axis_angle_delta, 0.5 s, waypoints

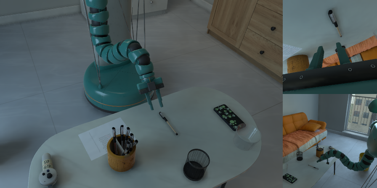R 682 -117 90, 66 2 -75, 20 96 20, 34. Camera 1279 -555 837, -63 37 -68, 47 88 5

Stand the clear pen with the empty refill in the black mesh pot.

position: -0.7 4.3 -4.1; rotation: -0.73 0.02 0.69 15.8
